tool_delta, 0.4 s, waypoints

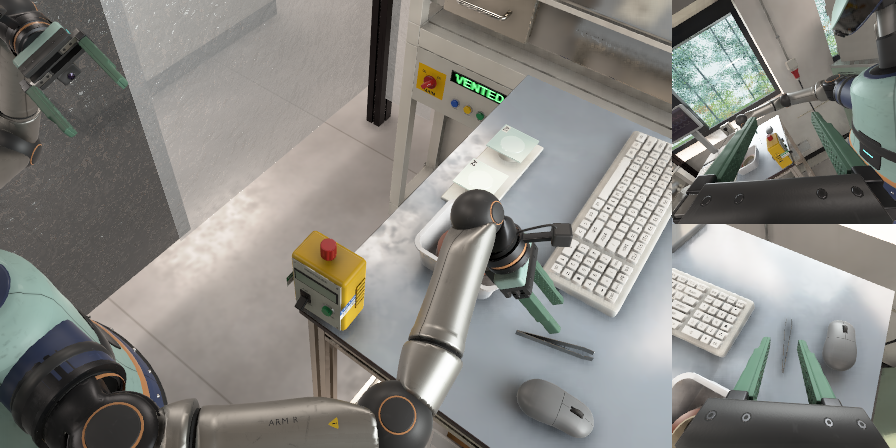R 322 806 465, 61 77 -19, -30 1 -95, 40. L -316 535 618, 66 7 -75, -71 39 -59, 80. Camera 1888, 0 79 62, 100 0 0

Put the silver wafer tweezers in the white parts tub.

R483508572496500505500 L500500500
